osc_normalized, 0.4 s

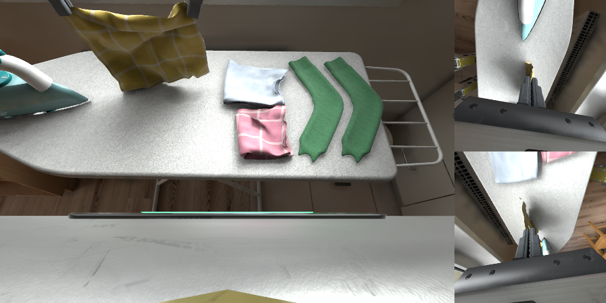R 476 57 1086, 0 32 -95, -100 0 0, 2. L 475 280 1090, 1 0 -100, 100 0 1, 2. Base. Head 0 66. Camera 100 0 1324, 41 0 -91, 0 -100 0

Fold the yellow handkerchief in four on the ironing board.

[-0.149, 0.002, -0.147, -0.048, -0.002, -0.005, 0.99, -0.149, 0.003, -0.132, 0.000, 0.000, 0.000, 0.94, 0.000, 0.000, 0.000, 0.000, 0.000]
